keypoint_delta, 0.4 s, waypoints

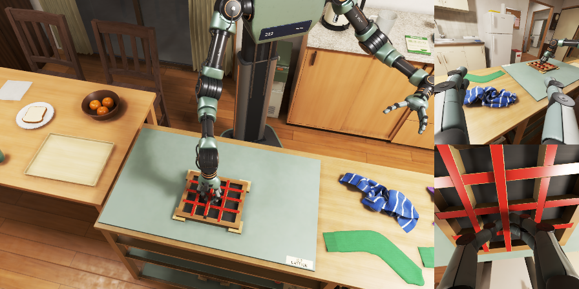R -29 1239 660, 1 98 -18, 96 -5 -26, 9, tips 0 -15 146, 12 11 147, -12 12 147. L 755 1007 891, -66 11 -74, -75 -1 66, 126, tips 0 75 145, 12 -74 147, -12 -74 147. Base. Camera 1290, 0 80 61, 100 0 0

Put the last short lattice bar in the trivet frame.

R498499490510499496492500501t500503499i500498499m500497499 L500500500 B500500500
